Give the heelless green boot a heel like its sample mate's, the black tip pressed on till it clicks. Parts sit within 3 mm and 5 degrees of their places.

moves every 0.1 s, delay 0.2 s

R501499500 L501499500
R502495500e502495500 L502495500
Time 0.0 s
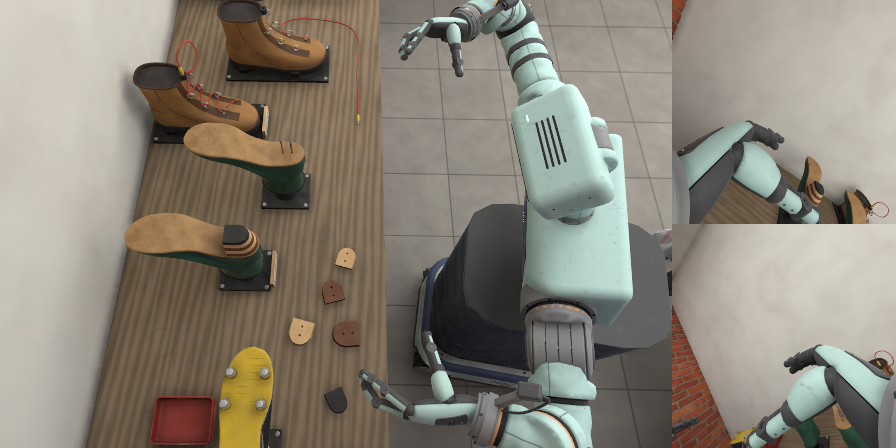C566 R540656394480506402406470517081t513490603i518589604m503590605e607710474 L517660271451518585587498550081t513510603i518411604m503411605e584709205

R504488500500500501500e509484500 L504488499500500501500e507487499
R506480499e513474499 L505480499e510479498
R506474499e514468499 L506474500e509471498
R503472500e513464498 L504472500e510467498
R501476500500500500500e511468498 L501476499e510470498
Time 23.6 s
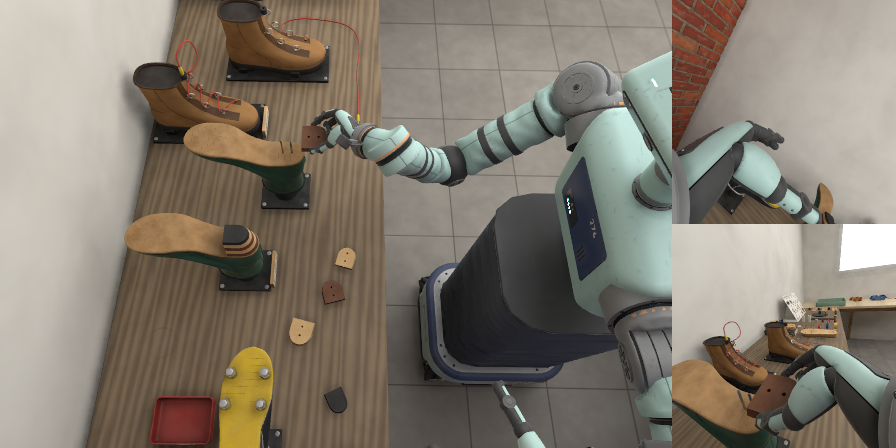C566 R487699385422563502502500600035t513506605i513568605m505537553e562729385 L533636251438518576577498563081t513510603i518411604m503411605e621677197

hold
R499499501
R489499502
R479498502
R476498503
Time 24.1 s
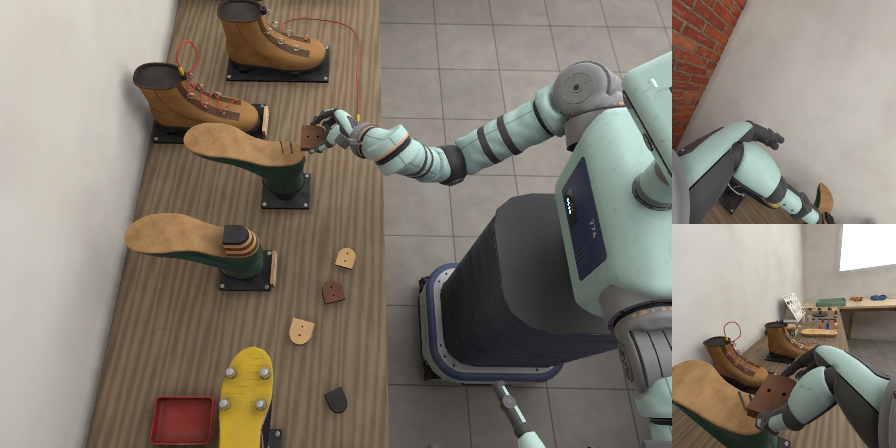C566 R486699386422563502502500600035t513506605i513568605m505537553e562728386 L533635251438518576577498563081t513510603i518411604m503411605e621677197

R478499502
R483499502500500501500e490490507
R488500502e493492507
R493501501e496495504
R497502501e499498503
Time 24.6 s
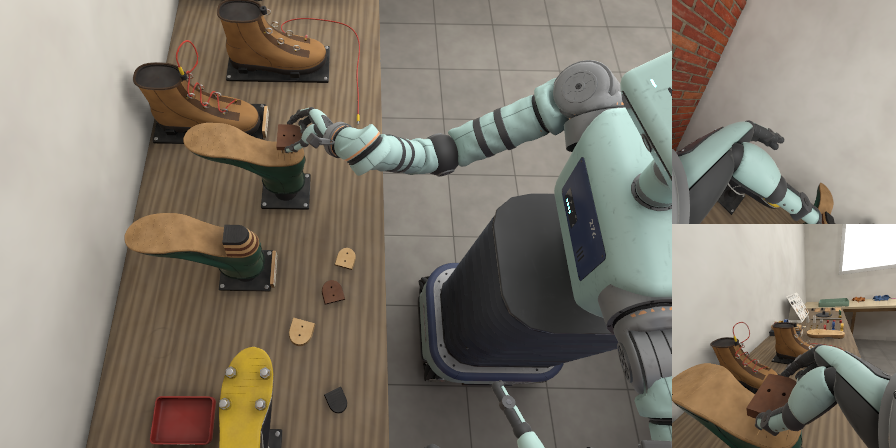C566 R474699386422563502503499600035t513506605i513568605m505537553e556722388 L532636251438518576577498563081t513510603i518411604m503411605e620677197

R500504501e500501502
R501505501499500500500e501502502
R501505501
R501505501
hold
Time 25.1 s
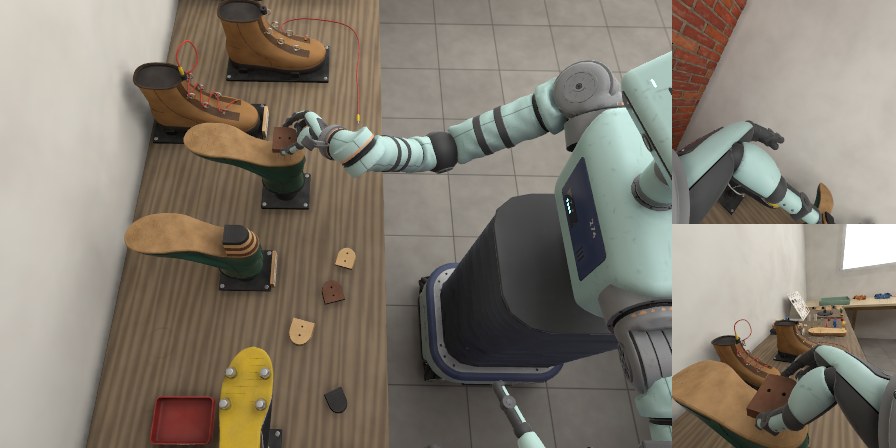C566 R472702386422563502502500600035t513506605i513568605m505537553e556722390 L533636251438518576577498563081t513510603i518411604m503411605e620677197

hold
hold
R501505501
R501512501
R501515501
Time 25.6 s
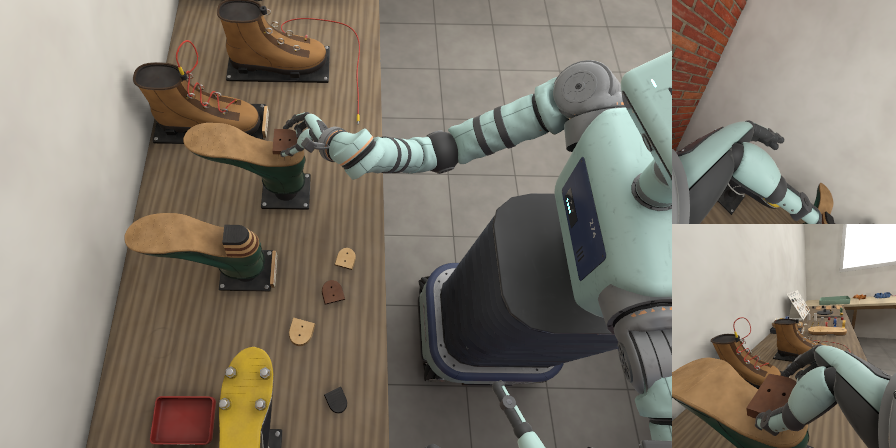C566 R472704386422563502502500600035t513506605i513568605m505537553e557723391 L533636251438518576577498563081t513510603i518411604m503411605e620677197

R501516501
R501513501
R502510501t501509500i500492500
R501505501t500503500i500497500
R501501501t500499500i500501500
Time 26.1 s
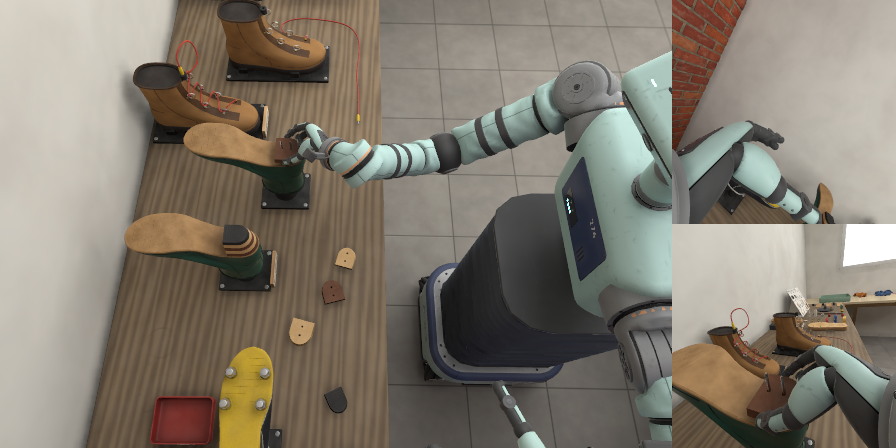C566 R472712386422563502502500600035t513506605i513568605m505537553e559726392 L533636251438518576577498563081t513510603i518411604m503411605e620677197

Rt500498500
Rt500498500i500502500
Rt500498500i500502500
Rt500497500i500503500
R503497501t500498500i500504500m500500502
R513489501t499500500m500500505e502502499
R524480499500499500500t500501500m500498506e505505495
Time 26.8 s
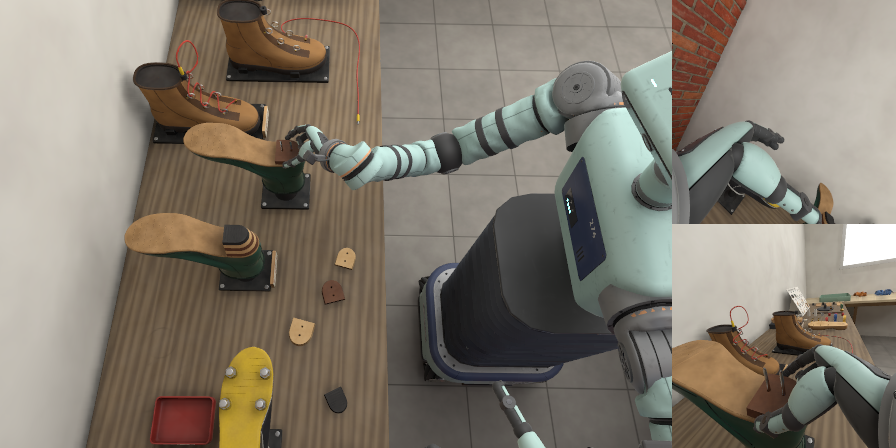C566 R472713386422563502502500600039t513503605i512572605m505537553e560727392 L533636251438518576577498563081t513510603i518411604m503411605e620677197

R527479488500495500500m500499506e507507491
R524482476500490501500i500502500m500500505
R514490465500486501500
R505499458500483501500t500499500
R501502457500483501500m500500501e499499500
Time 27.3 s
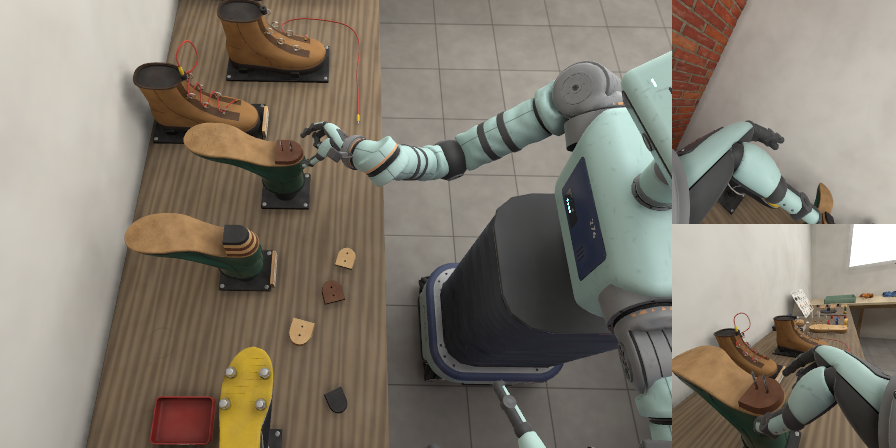C566 R483705380422562495494500600040t513503605i512575606m505536560e563730389 L533635251438518576577498563081t513510603i518411604m503411605e620677197

R500502459499483501500e497497502
R500502460499482501500e497497502
R501502461499482501500e496497503
R501502462499482501500e495496505
R500504462499482501500e494494506
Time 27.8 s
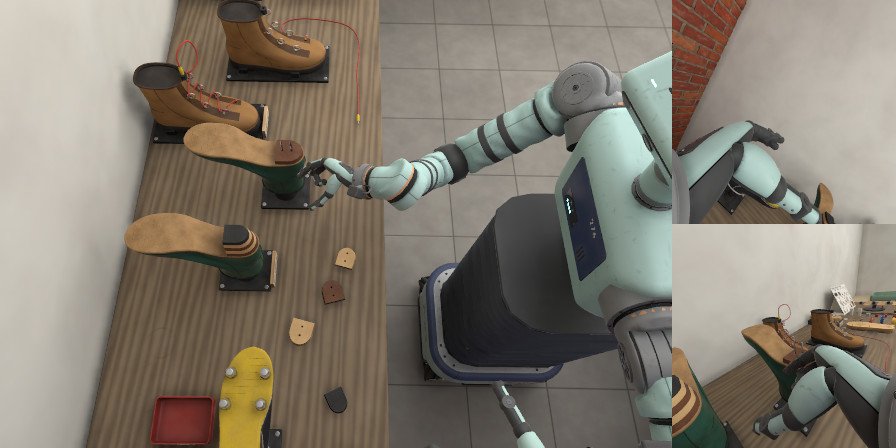C566 R483707354427561468460500591042t513502605i512577606m505537562e563729388 L533636252438518576577498563081t513510603i518411604m503411605e620677197

R499507463499482501500e494494507
R499511465499482501500e494495509
R500516467498482501500e495495511
R499521469498482501500e496495513
R499527473499482501500e496495515
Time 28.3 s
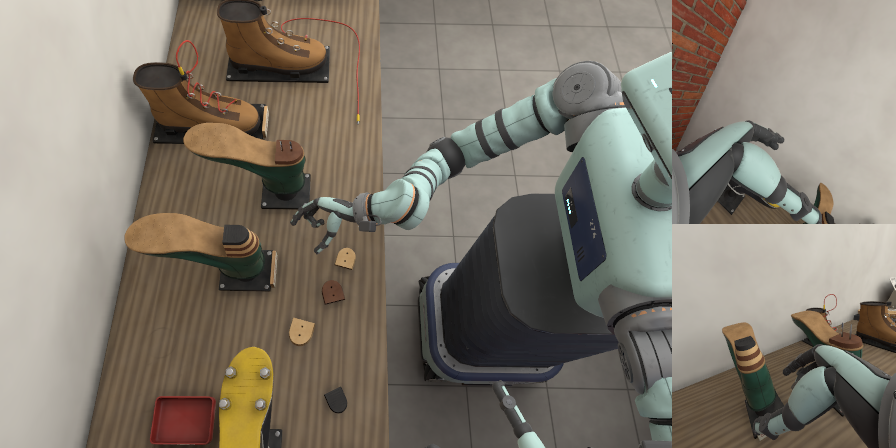C566 R483711334439559447434499575042t513502605i512577606m505537562e560727390 L533636251438518576577498563081t513510603i518411604m503411605e620677197

R499532477499482500500e497497516
R498537482498482500500e498497516
R497540487498483501500e499497516
R497544492499483501500e500497515
R498545495499484500500e499498511
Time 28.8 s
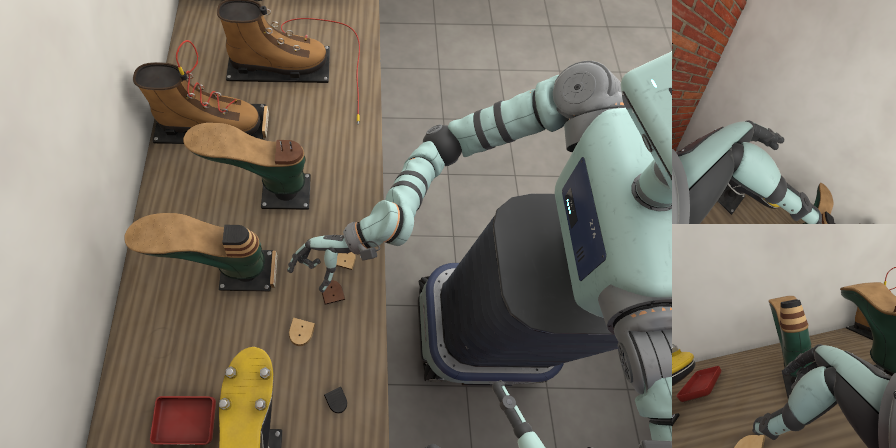C566 R483727318459557429413500550042t513502605i512577606m505537562e559725398 L533636251438518576577498563081t513510603i518411604m503411605e620677197

R499537498499488500500e500499505
R499527499499493500500
R500514500
R501504501
hold
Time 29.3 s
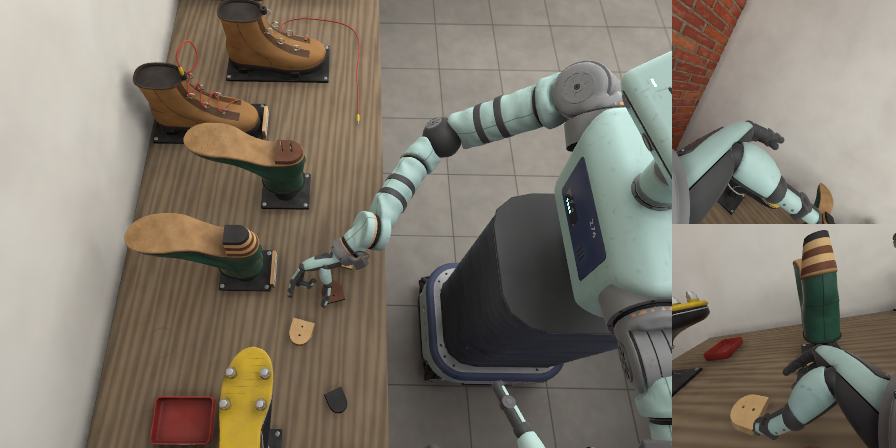C566 R482749314477556420404500527042t513502605i512577606m505537562e559725402 L532635252438518576577498563081t513510603i518411604m503411605e621677197

hold
R498504493
R496510484
R496513479
R496513479
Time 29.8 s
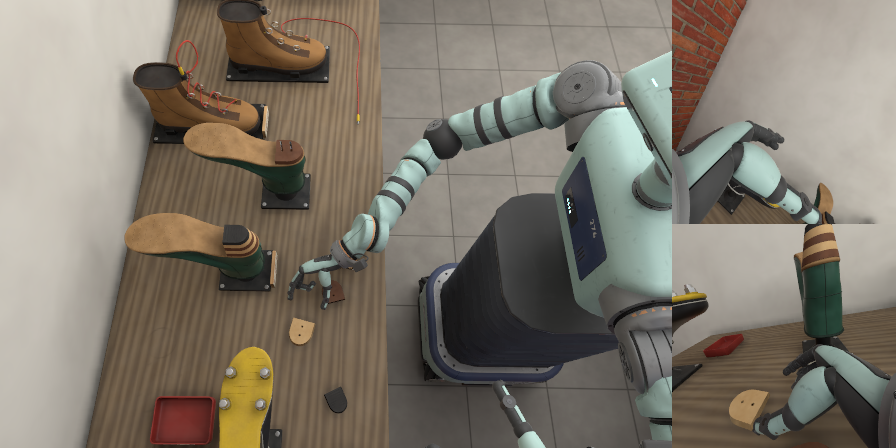C566 R481751312478556420404500527042t513502605i512577606m505537562e560726400 L533635252438518576577498563081t513510603i518411604m503411605e621677197

R497511483500499500500
R498509486t499501500i500498500
R498506490t499504500i500496500
R499503494t500503500e498496489
R500501498t500503500i500496500e498497495
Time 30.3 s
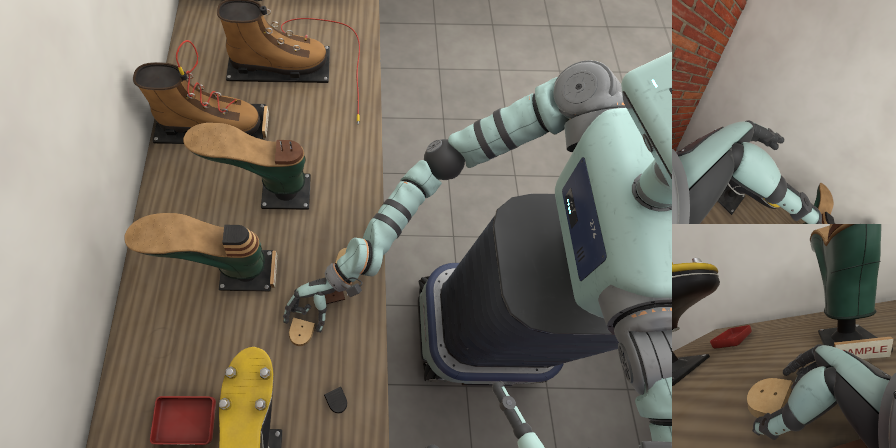C566 R479759302479556420403500526042t513502605i512576606m505537562e559725386 L533636251438518576577498563081t513510603i518411604m503411605e620676197

Rt500503500i500496500e499499497
hold
Rt499503500i500496500
Rt499503500i500496500
Rt499503500i500496500
Rt499503500i499495500
Rt499504500
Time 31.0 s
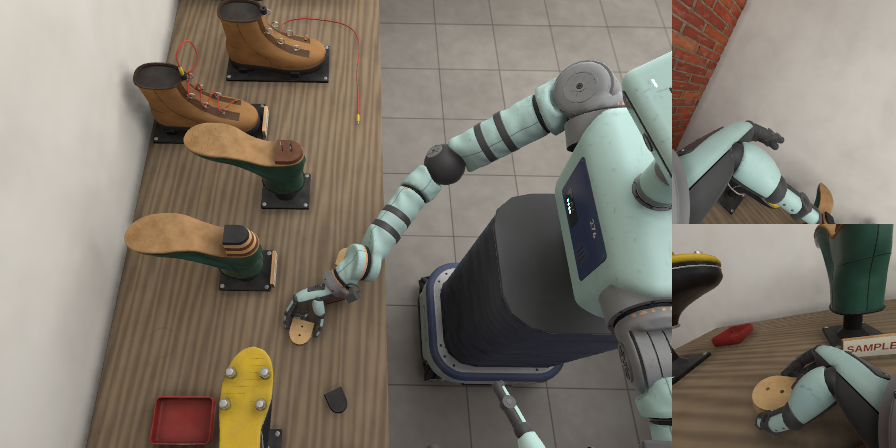C566 R478760300479556420403500526033t513507605i513569606m505537562e559724384 L533635251438518576577498563081t513510603i518411604m503411605e620677197

Ri499500500
R501499501t499502500i500497500
Rt500506499i501493499m500500498
R501498501t500510499i501489499m500500497
hold
Rt500512499i501488499m500500497
R501498501m500500497
hold
Rm500500497
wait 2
R501494501m500500498
R500488502
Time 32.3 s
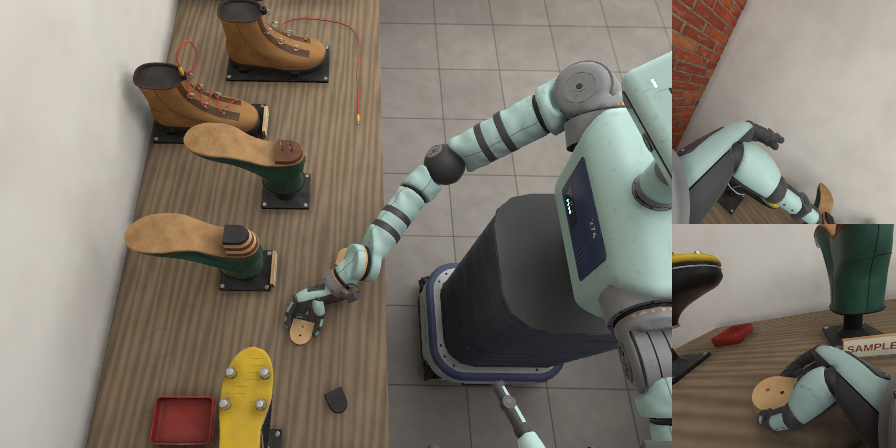C566 R478760300479556420403500526030t513509604i513567606m505537555e559724384 L533636251438518576577498563081t513510603i518411604m503411605e620677197

R501478507500498500500
R503472514500495500500t501512499m500501499
R508479530500492500500e490488544
R513490546499490500500e495487558
R516496552499489500500e499482561
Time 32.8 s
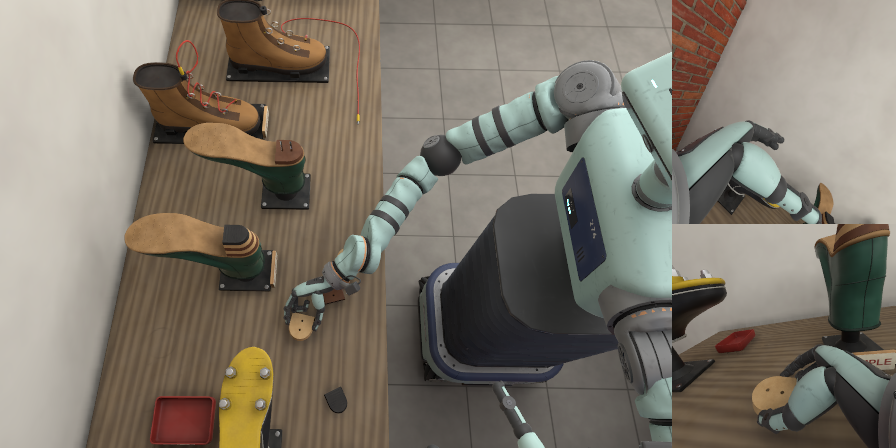C566 R479751304483556419402500521031t513509604i513567606m506537554e555721396 L533636251438518576577498563081t513510603i518411604m503411605e620677197

R516498553500488500500e499474558
R515499553500488500500e499465553
R515499553500488500500
R515499553500487499500
R515500554499487499500
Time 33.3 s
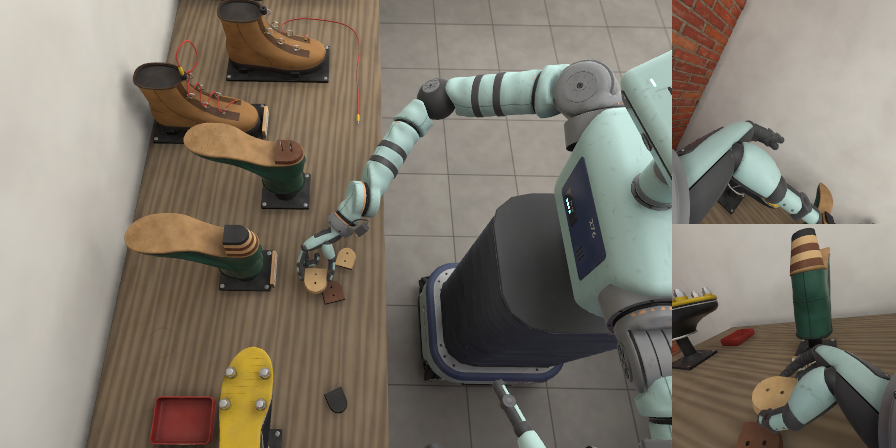C566 R487750332499556417400499501031t513509604i513567606m505538553e556707427 L533635252438518576577498563081t513510603i518411604m503411605e621677197

R514499556499488500500
R514498556500488500500
R514498555501487499500
R515498553501487499500
R515500553500488499500
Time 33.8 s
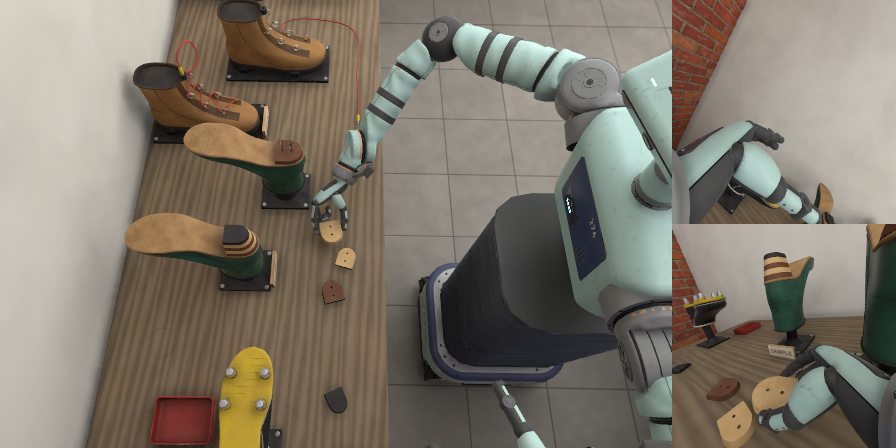C566 R495750359516555418402499480031t513509604i513567606m505538553e555684438 L533636252438518576577498563081t513510603i518411604m503411605e621677197

R514504550500489499500
R511515535500491500500t502512499i500489498m500500499
R506523519500494500500
R503519508
R501511502500499500500t501509499i500492499
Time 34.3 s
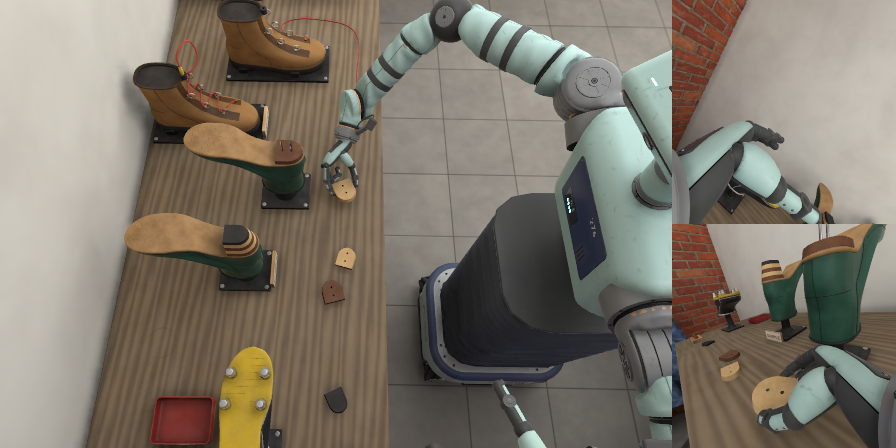C566 R503753384532555423408499461031t513509604i513567606m505538553e558679442 L533635252438518576577498563081t513510603i518411604m503411605e621677197

R501504500t500503500i501497500
R501501500t499499500i501500500
Ri501501500
Rt499498500i500502500
Rt500498500i500502500
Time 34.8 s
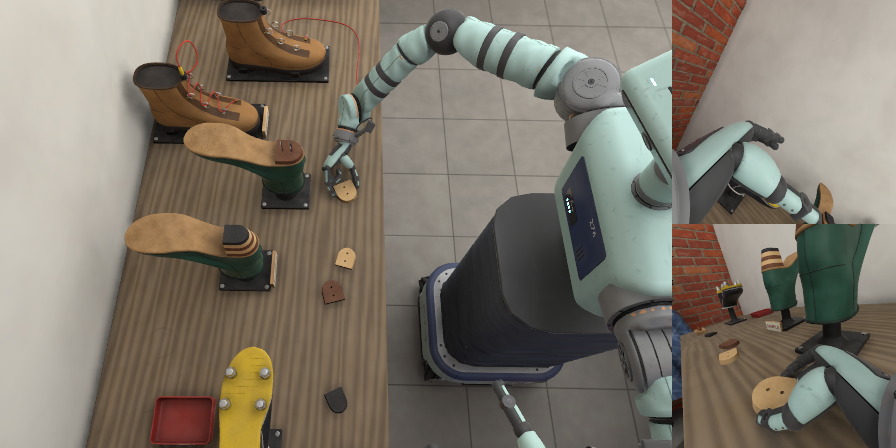C566 R503760386535555424409500458033t514507604i513568605m506538552e557685440 L533635252438518576577498563081t513510603i518411604m503411605e621677197

Rt500495500i500506500m500500502
Rt500497500i500505500m500499505
hold
R501497501m500500505
R501487503501502500500m500500505
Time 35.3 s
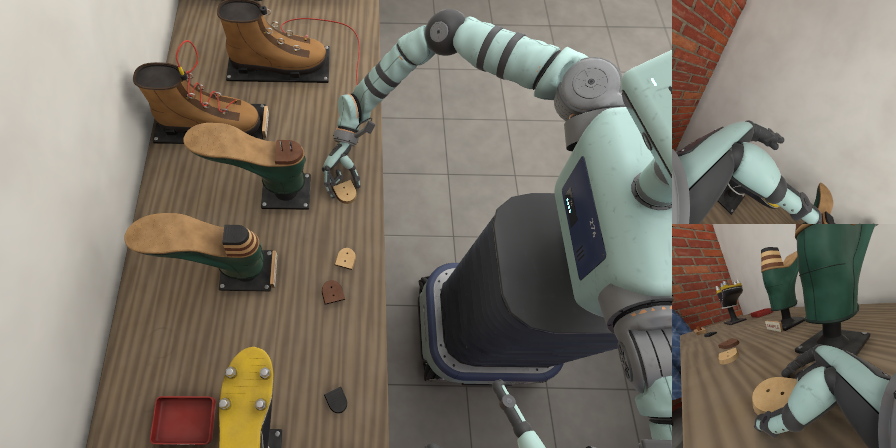C566 R503760386535555424409500458039t513504605i513573605m506537554e557685440 L533635252438518576577498563081t513510603i518411604m503411605e621677197

R500478504501505500500m500500505
R501481504500510500500
R502488503500515501500t500498500i500503500
R503491502501517501500t499498500
R504493502501517500500
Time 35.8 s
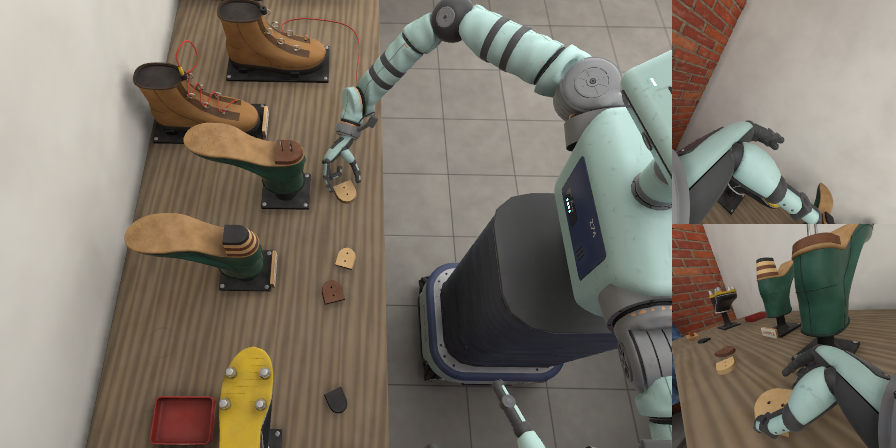C566 R503754388528556422406500466040t513503604i513574605m506537562e560678444 L533635252438518576577498563081t513510603i518411604m503411605e621677197

R505494502500517500500
R505494501500517500500t500499500i500501500
R505496501501515500500
R506498498501511500500
R506497497500509500500
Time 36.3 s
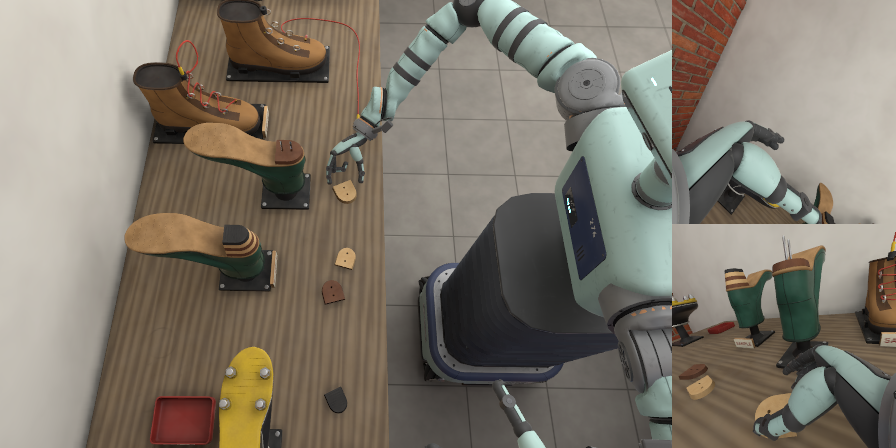C566 R503750388501557418400500499043t513501604i513577605m505537562e574681455 L533635252438518576577498563081t513510603i518411604m503411605e621677197

R506496499500512500500
R507497504500516501500
R507497507501519501500
R506497504501519501500
R506498502500519501500
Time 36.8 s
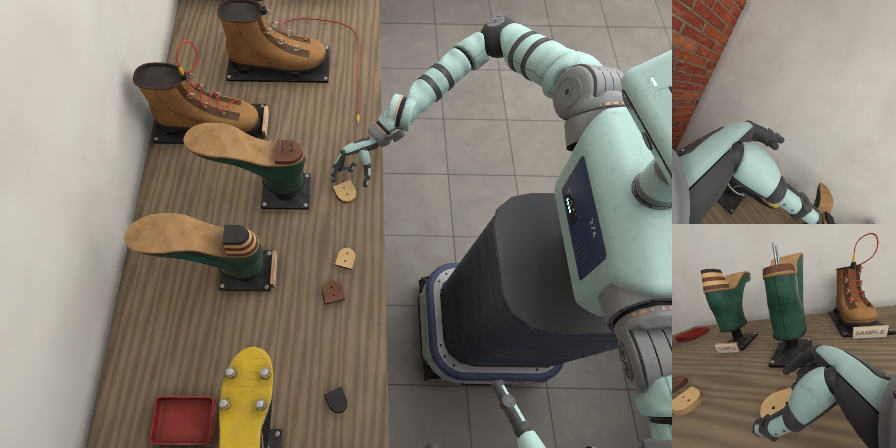C566 R507750388480559422403501525044t513501604i513578605m505537562e601715456 L533635252438518576577498563081t513510603i518411604m503411605e621677197

R506499500500518500500
R506498500501518500500
R506498499501518500500
R506498499500518500500
R507497499500518500500
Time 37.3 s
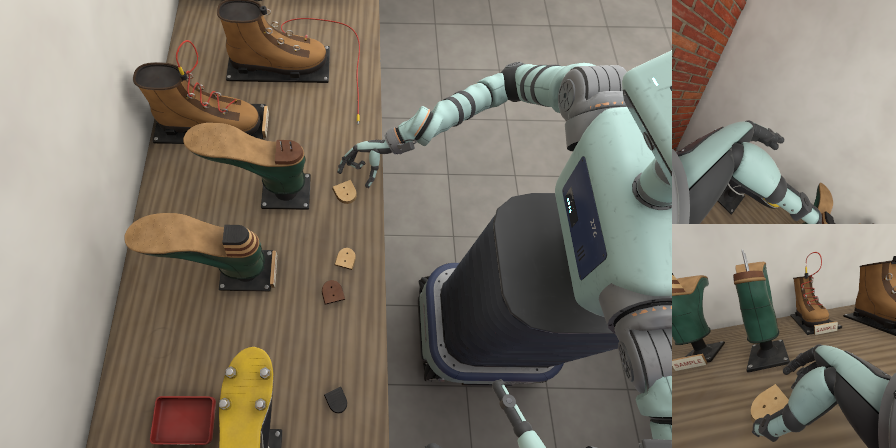C566 R510750390455561435418500557044t513501604i513578605m505537562e613736440 L533635252438518576577498563081t513510603i518411604m503411605e620677197

R507498498501518500500
R507498498501518500500
R507498499501517500500e505517463
R507497499501517500500e503513465
R510498500500514500500
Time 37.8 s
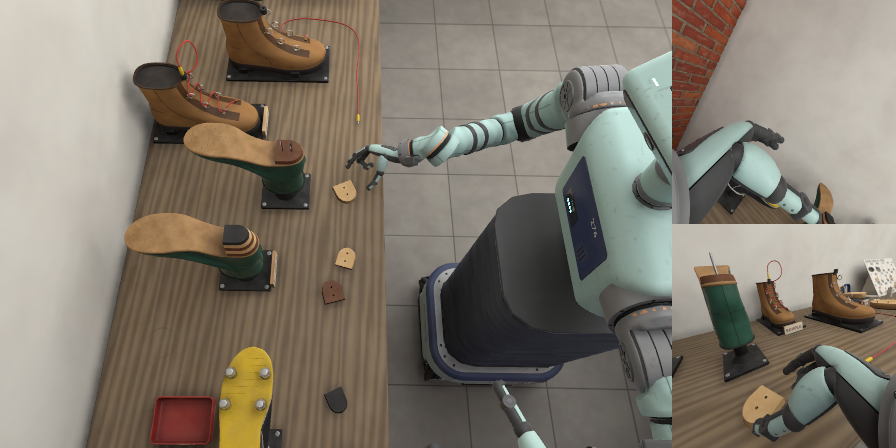C566 R512749391438562452439500579044t513501604i513578605m505537562e618746423 L533635252438518576577498563081t513510603i518411604m503411605e620677197

R512498501500510500500
R510498502500506500500
hold
hold
hold
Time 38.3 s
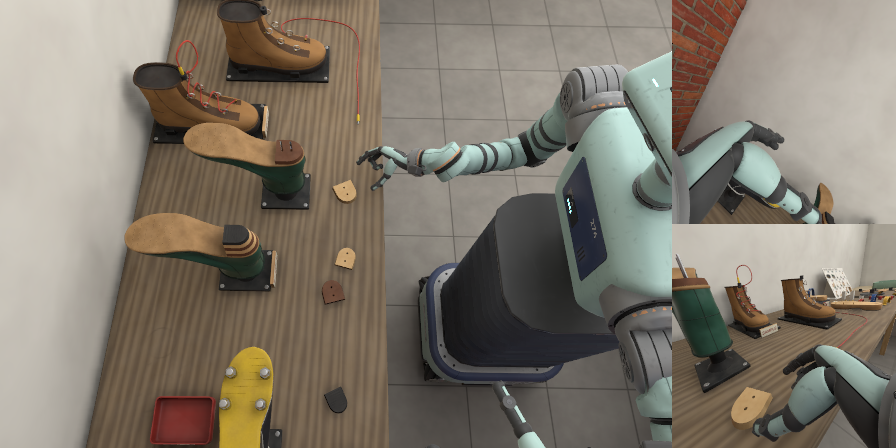C566 R517749391429563468459500591044t513501604i513578605m505537562e622751410 L533636251438518576577498563081t513510603i518411604m503411605e620677197

hold
R494505496
R486512492
R483516491
R483516492e485500499
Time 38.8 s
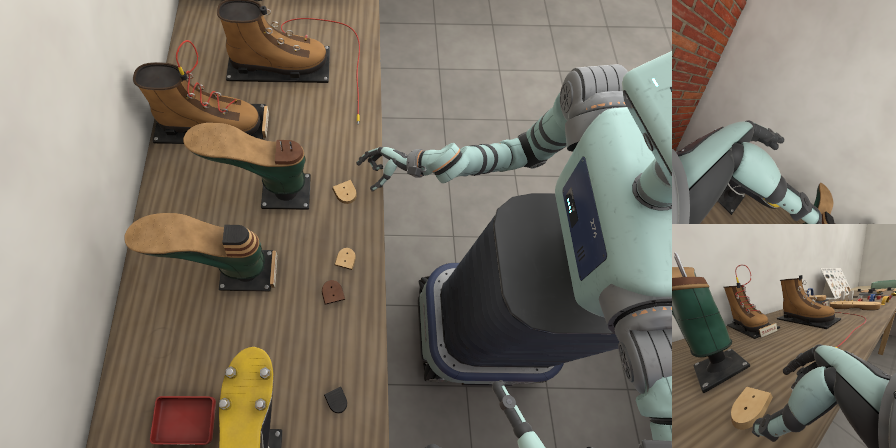C566 R516750390429563468459500591044t513501604i513578605m505537562e621751409 L533635252438518576577498563081t513510603i518411604m503411605e620677197

R485514493
R488511495t500503500i500497500
R492507496t500505500i500494500
R495504497
R498502499t500504500i500494500
